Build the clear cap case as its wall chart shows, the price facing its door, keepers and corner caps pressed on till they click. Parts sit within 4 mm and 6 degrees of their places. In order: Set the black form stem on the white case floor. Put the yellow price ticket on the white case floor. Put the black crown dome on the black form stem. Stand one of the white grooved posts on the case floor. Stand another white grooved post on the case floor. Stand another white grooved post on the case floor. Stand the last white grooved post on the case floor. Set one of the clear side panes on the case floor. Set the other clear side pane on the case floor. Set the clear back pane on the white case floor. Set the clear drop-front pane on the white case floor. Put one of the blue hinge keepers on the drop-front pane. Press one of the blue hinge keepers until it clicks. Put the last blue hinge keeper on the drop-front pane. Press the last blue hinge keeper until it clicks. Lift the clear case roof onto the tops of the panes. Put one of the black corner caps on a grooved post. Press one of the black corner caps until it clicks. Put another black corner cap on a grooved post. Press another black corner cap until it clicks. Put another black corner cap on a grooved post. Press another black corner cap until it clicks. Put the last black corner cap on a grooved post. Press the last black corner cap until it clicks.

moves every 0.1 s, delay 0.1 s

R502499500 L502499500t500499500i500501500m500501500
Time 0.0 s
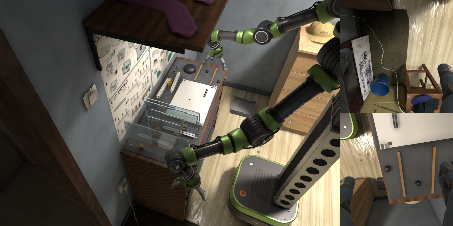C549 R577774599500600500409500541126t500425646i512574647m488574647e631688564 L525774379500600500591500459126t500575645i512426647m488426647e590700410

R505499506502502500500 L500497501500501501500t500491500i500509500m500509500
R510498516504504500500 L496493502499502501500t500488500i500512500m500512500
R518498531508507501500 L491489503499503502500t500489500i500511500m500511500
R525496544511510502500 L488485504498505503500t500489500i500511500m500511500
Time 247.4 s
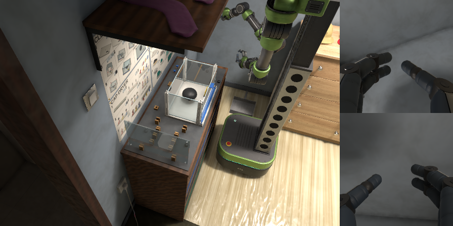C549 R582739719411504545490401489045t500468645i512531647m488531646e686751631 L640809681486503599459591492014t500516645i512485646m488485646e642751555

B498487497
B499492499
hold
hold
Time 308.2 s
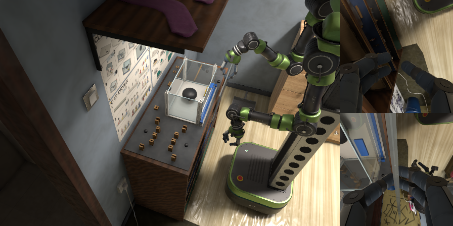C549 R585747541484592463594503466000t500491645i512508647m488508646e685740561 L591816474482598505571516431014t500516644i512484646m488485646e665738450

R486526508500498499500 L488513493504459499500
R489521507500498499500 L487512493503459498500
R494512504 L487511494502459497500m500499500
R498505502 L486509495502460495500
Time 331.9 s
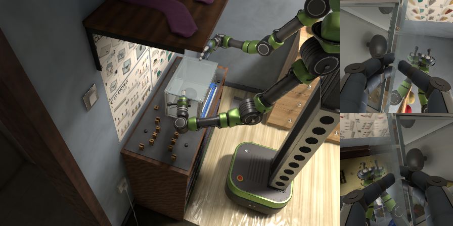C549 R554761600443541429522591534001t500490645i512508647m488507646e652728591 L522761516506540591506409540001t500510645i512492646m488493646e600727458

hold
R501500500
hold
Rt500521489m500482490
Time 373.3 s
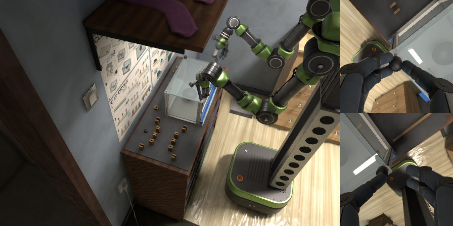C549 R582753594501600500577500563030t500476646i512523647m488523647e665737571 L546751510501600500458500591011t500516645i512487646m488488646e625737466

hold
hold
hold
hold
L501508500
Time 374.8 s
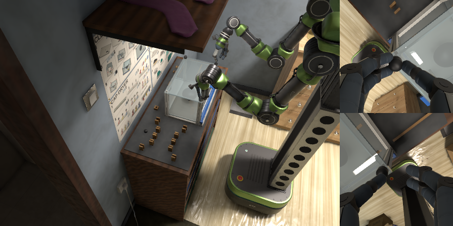C549 R582753594501600500577500563030t500476646i512523647m488523647e665737571 L546756510501600500458500591011t500516645i512487646m488488646e626737466

L501501499
L501503499m500505499
L501504500
L501504500
L501504500
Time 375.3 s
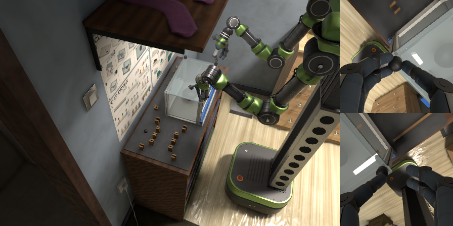C549 R582753594501600500577500563030t500476646i512523647m488523647e665737571 L546757510501600500458500591011t500516645i512486647m488488646e627737465

L501504499
L501505499
L501499500
hold
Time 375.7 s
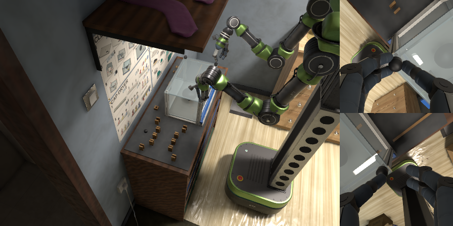C549 R582753594500600500577500563030t500476646i512523647m488523647e665737571 L546758510500600500458500591011t500516645i512487647m488488646e627737465

hold
hold
L501500499
hold
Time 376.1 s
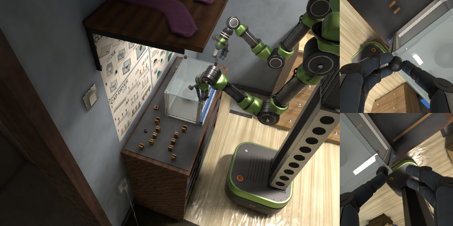C549 R582753594501600500577500563030t500476646i512523647m488523647e665737571 L546758510501600500458500591011t500516645i512486647m488488646e627737465

L501499499
L501493499
L501485499
L501478499
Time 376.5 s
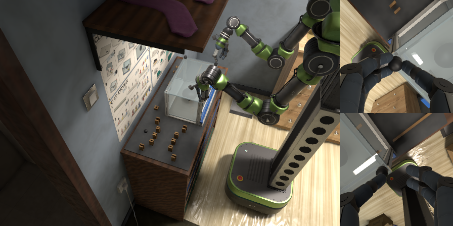C549 R582753594501600500577500563030t500476646i512523647m488523647e665737571 L546757510501600500458500591011t500516645i512486647m488488646e627737465

L501476500
L501482500
L501489500
hold
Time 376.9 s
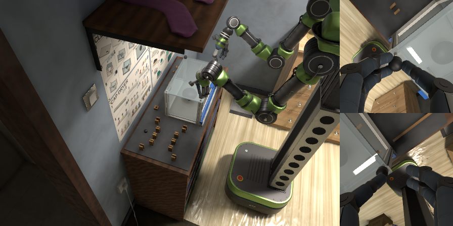C549 R582753594501600500577500563030t500476646i512523647m488523647e665737571 L546750510501600500458500591011t500516645i512486647m488488646e624736467

hold
hold
L501509500
L502517500
L502521500
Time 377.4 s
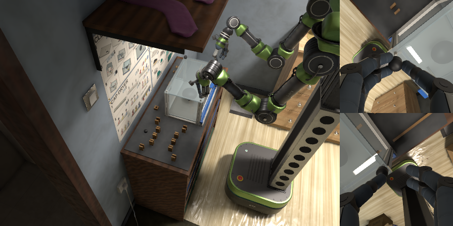C549 R582753594501600500577500563030t500476646i512523647m488523647e665737571 L546750510501600500458500591011t500516645i512486647m488488646e624736467

L502517499
L501510499
hold
hold
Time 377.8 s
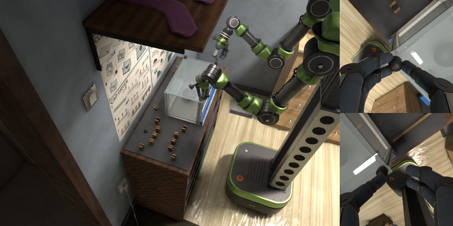C549 R582753594501600500577500563030t500476646i512523647m488523647e665737571 L547756510501600500458500591011t500516645i512486647m488488646e626737466

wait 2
L502500500
L502501500
L501503500
L501504500
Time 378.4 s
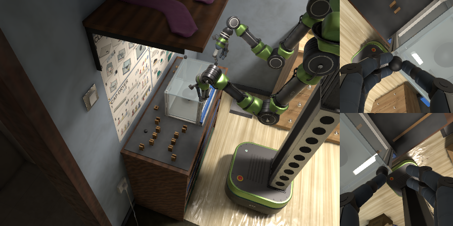C549 R582753594501600500577500563030t500476646i512523647m488523647e665737571 L547757510501600500458500591011t500516645i512486647m488488646e627737465

L501504499
L501504499
L501504499
L501505500
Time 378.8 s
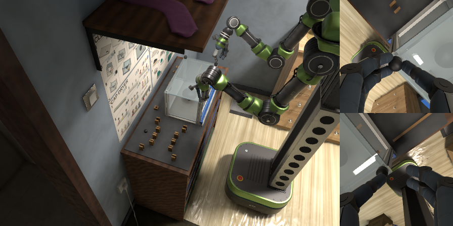C549 R582753594501600500577500563030t500476646i512523647m488523647e665737571 L547758510501600500458500591011t500516645i512486647m488488646e627737465

L501504500
hold
hold
Lt500495498i500506498m500504498
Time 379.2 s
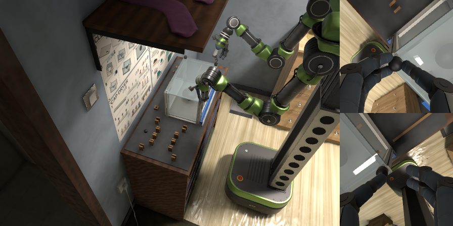C549 R582753594501600500577500563030t500476646i512523647m488523647e665737571 L547759510501600500458500591011t500516645i512486647m488488646e628738465

Lt500498499i500502499m500502499
Lt500501500i500499500m500499500
Lt500502500i500498500m500498500
Lt500503500i500496500m500496500
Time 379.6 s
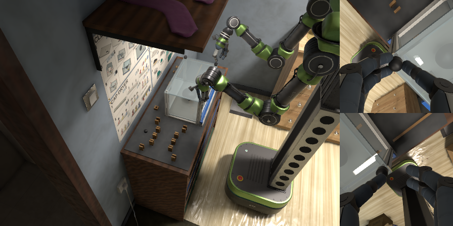C549 R582753594501600500577500563030t500476646i512523647m488523647e665737571 L547760510501600500458500591012t500516645i512486646m488487646e628738465

Lt500504500i500495500m500495500
Lt500509500i500491500m500490500
Lt500510500i500494500
Lt500509501m500495500
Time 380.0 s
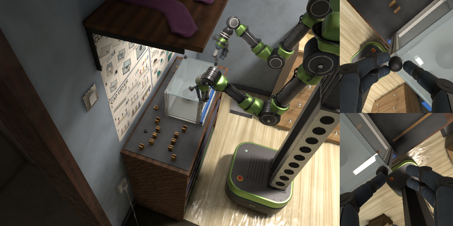C549 R582753594501600500577500563030t500476646i512523647m488523647e665737571 L547760510501600500458500591021t500520645i512481646m488482646e628738465

Lt500506501
L501498499
L501491499
L501483498
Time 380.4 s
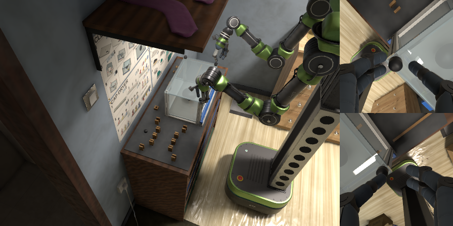C549 R582753594501600500577500563030t500476646i512523647m488523647e665737571 L547759510501600500458500591034t500528645i512477647m488477646e628738465

L504481492t500496500
L507485485t500495500
L509495482
L508502484
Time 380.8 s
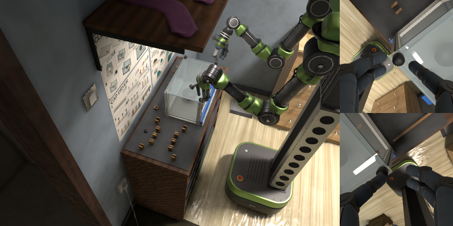C549 R582753594501600500577500563030t500476646i512523647m488523647e665737571 L547755508501600500458500591032t500527646i512477647m488477646e627737465

L506507489
L503509495
L502510498
L501512499
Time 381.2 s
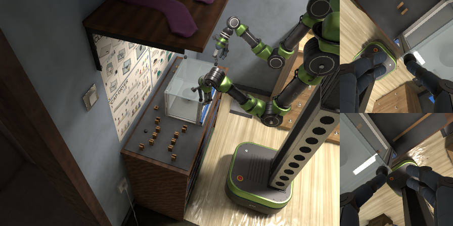C549 R582753594500600500577500563030t500476646i512523647m488523647e665737571 L549755504500600501458499591030t500524645i512477647m488477646e630738463

hold
hold
L501505498
L502500498t500502502
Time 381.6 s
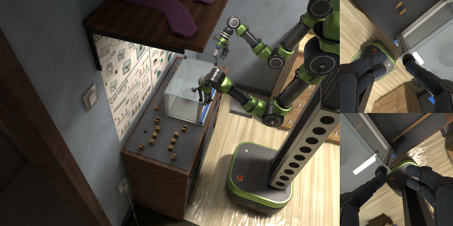C549 R582753594500600500577500563030t500476646i512523647m488523647e665737571 L549756504499600502459498591028t500523644i512477647m488477646e630738463

L502495498
L502492498498500499500t500502502
L501492499
Lt500499500
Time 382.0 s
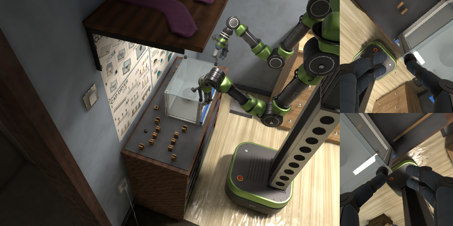C549 R582754594501600500577500563030t500476646i512523647m488523647e664737571 L549755504500600501458499591030t500525646i512477647m488477646e630738463

Lt500499499
hold
hold
hold
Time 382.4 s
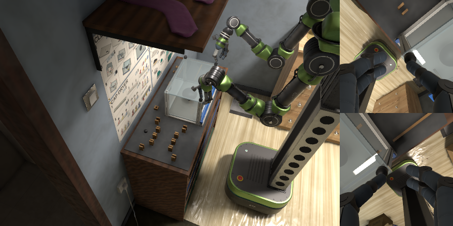C549 R582753594500600500577500563030t500476646i512523647m488523647e665737571 L549753504501600500458500591030t500524646i512477647m488477646e629738464

R497492509504501503500 L492497498501498501500t500501500i500499500m500499500
R493482520508502507500 L482495498502494502500
R487470535514503511500 L467493499503490503500
R483462545519504514500 L456493502505486504500
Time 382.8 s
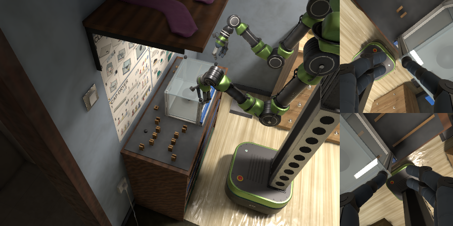C549 R580750598496600505578500562030t500476646i512523647m488523647e664737572 L546753504499600501455499589031t500525646i512476647m488477646e628738464

R480457551522505516500 L451495506506484505500
R481456552522505516500 L451497510506484505500
R484462544519504514500 L460499510505487505500
R489471533514503511500 L470499508504490504500
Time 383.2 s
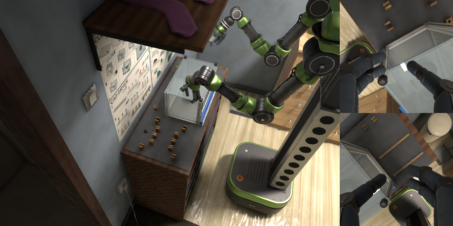C549 R573736615480594529581500558030t500476646i512523647m488523647e660735575 L529751506494600507440491580031t500525646i512476647m488476646e619735466

R495483519509502506500 L483500504
hold
R500496502 L499499500
hold
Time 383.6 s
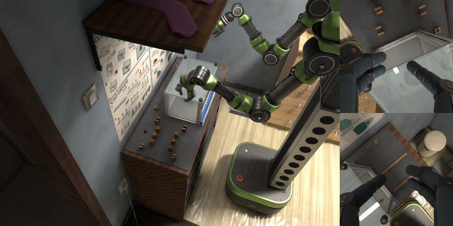C549 R570730622474589538583500556030t500476646i512523647m488523647e659734577 L523751507491599509436488575031t500525646i512476647m488476646e615734467

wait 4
R501500499
hold
hold
B503502500
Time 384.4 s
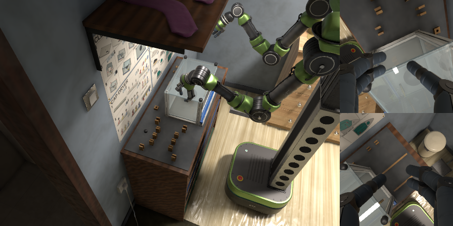C549 R570730622474588539583500556030t500476646i512523647m488523647e658734577 L523751507491599509436487575031t500525646i512476647m488476646e615734467

B511508500
R500500499 B523517500
B534525500
B542530500
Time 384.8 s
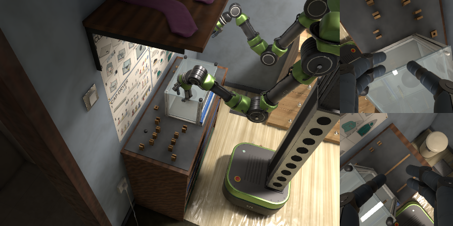C549 R564730621473588538583501556030t500476646i512523647m488523647e653734575 L517750506490599509436487576031t500525646i512476647m488476646e609734465

B547533500
B548534500
B544532499
R506498500500500501500 B537527499
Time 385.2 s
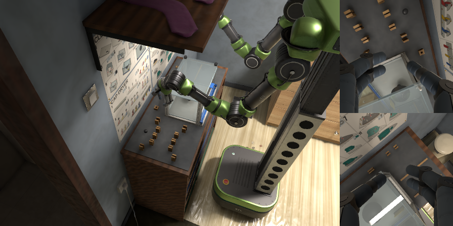C549 R538731614474589539583500556030t500476646i512523647m488523647e630734569 L491752499491599509436488575031t500525646i512476647m488476646e587734459

R507497500 B527520500
B516511500
hold
hold
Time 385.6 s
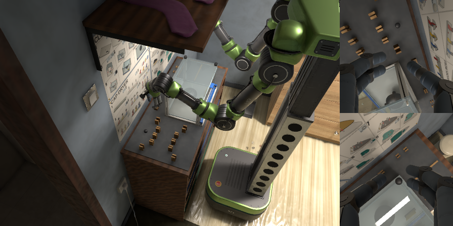C549 R526730610474588539583500556030t500476646i512523647m488523647e616735565 L479752496491599509436487576031t500525646i512476647m488476646e573734455

hold
hold
hold
hold
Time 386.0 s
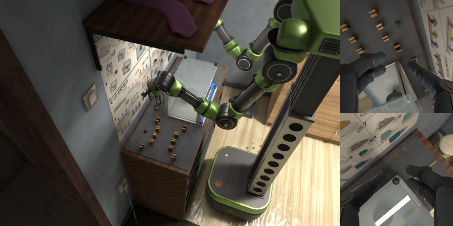C549 R528730611473588539583501556030t500476646i512523647m488523647e616734565 L481751497491599509436487576031t500525646i512476647m488476646e572734456

hold
hold
hold
hold
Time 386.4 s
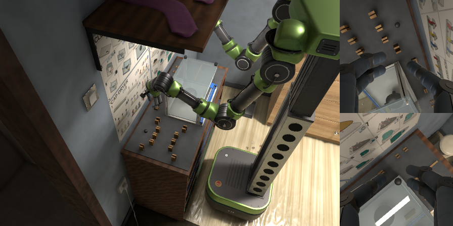C549 R527731611474588539583500556030t500476646i512523647m488523647e616734565 L480752496491599509436487576031t500525646i512476647m488476646e572734456

hold
hold
hold
L496512499499498499500
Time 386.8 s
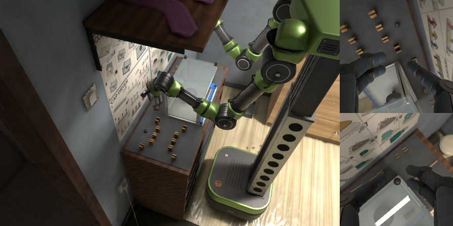C549 R527731611474588539583500556030t500476646i512523647m488523647e616734565 L480751496491599509436487576031t500525646i512476647m488476646e572734456

L492526499499496498500
L486545499498494497500
L481559499497492496500
L477569499497490496500
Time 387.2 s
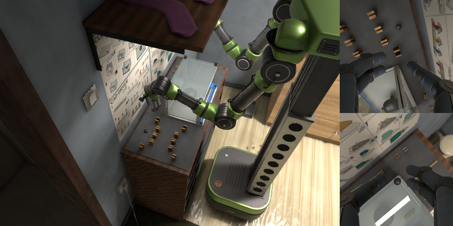C549 R528730611473588539583500556030t500476646i512523647m488523647e616734565 L476764496494600506431491572031t500525646i512476647m488476646e571733456

L476574498497489496500
L477574498496489497500
L479570497496490497500
L483558498497492498500
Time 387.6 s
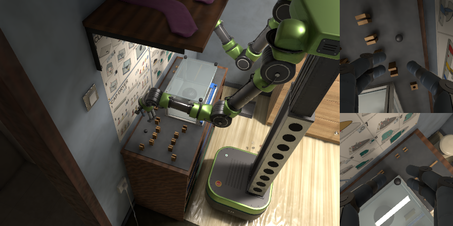C549 R527731611474588539583500556030t500476646i512523647m488523647e616734565 L468786496499600502423497564032t500525646i512476647m488476646e567732457

L488543498498494499500
L493525499
hold
hold
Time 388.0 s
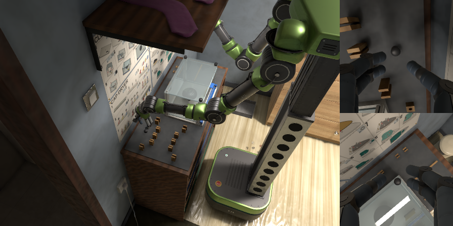C549 R527731611474588539583500556030t500476646i512523647m488523647e616734565 L464800495501600500419501559032t500525646i512476647m488476646e560728460

hold
hold
hold
L501510500
L502521501
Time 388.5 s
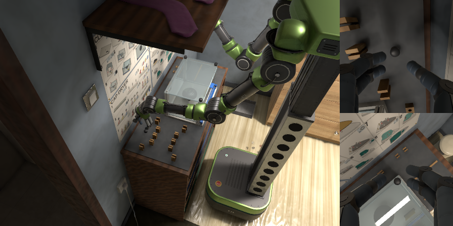C549 R527731611474588539583500556030t500476646i512523647m488523647e616734565 L464800495500600500419500559032t500525646i512476647m488476646e560728460

L502527501
L502527500500499501500
L501524500
L501521500
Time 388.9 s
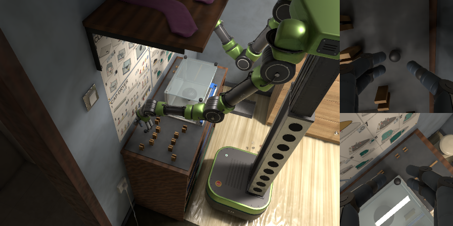C549 R527731611474588539583500556030t500476646i512523647m488523647e616734565 L464808495500600500419500559032t500525646i512476647m488476646e558726461

L501514500
hold
hold
hold
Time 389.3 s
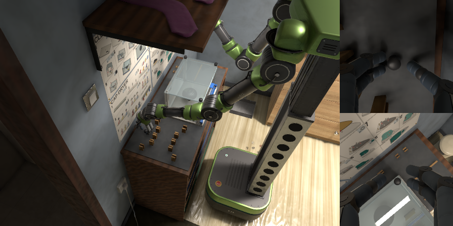C549 R527731611474588539583500556030t500476646i512523647m488523647e616734565 L464814496500600500419500558032t500525646i512476647m488476646e555725461

Lt500495500i500504500m500504500
Li500505500m500505500
Lt500495500
Lt500495500i500505500m500505500
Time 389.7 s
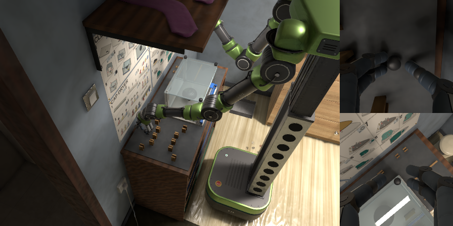C549 R527730611474588539583500556030t500476646i512523647m488523647e616734565 L464814496500600500419500558024t500521646i512479647m488480646e555725461

Lt500495500i500505500m500505500
Lt500495500i500505500m500505500
Lt500495500i500505500m500505500
Lt500499500i500501500m500501500
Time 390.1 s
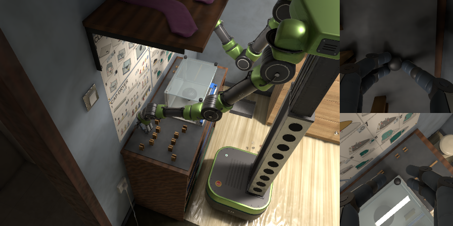C549 R527731611474588539583500556030t500476646i512523647m488523647e616734565 L464814496500600500419500558015t500516646i512484647m488484647e555725461

Lt500496498i500503499m500502499
Lt500493497i500505498m500505498
Lt500491496i500507497m500507497
hold
Lt500492497
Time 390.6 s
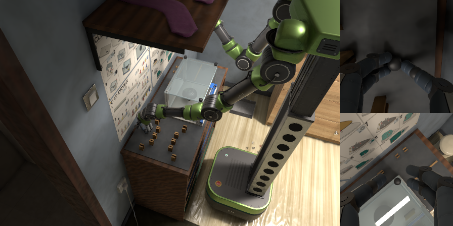C549 R527731611474588539583500556030t500476646i512523647m488523647e616734565 L464814496500600500419500558013t500515645i512485647m488485646e555725461

hold
hold
L501488499
L502476500500501500500
L506460504500503500500
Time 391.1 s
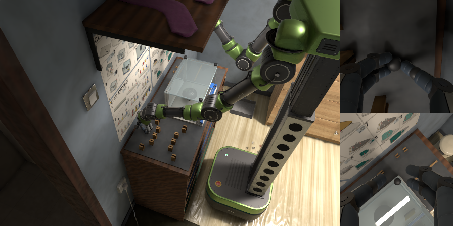C549 R527731611474588539583500556030t500476646i512523647m488523647e616734565 L464814496500600500419500558012t500515645i512485646m488485646e556725461

L511449510500505500500
L519441519500509500500
L527437526500512499500
L532435531500515499500
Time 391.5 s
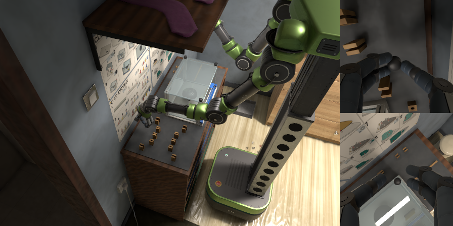C549 R527730611474588539583500556030t500476646i512523647m488523647e616734565 L467798498499600500422499562012t500515645i512485646m488485646e563729460

L534434533500516499500
L535435533500517499500
L535435532500516499500
L536436532500516500500
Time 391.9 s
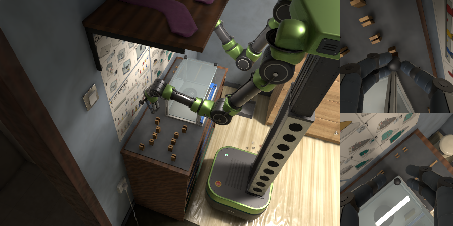C549 R527731611474588539583500556030t500476646i512523647m488523647e616734565 L479774511499600500436499577012t500515645i512485646m488485646e569732462

L537437533500516500500
L539442534500516500500
L539451534500515499500
L532469528500512499500
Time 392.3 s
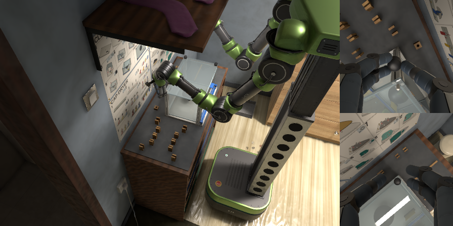C549 R527731611474588539583500556030t500476646i512523647m488523647e616734565 L491754522498600500451499587012t500515645i512485646m488485646e570731467

L523487521500508499500
L513498511
L506501505
hold
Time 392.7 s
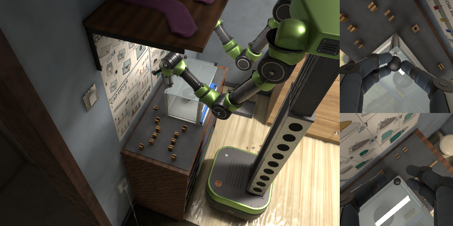C549 R528731611474588539583500556030t500476646i512523647m488523647e616734565 L498749529499600500458500591012t500515645i512485646m488485646e570731469

hold
hold
L500509499
L500517499
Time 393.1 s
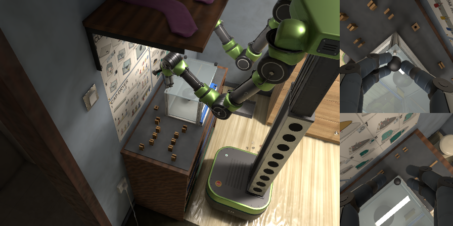C549 R527731611474588539583500556030t500476646i512523647m488523647e616734565 L498749529499600500459500591012t500515645i512485646m488485646e571731469

L500521498
L500518498
L500511499
hold
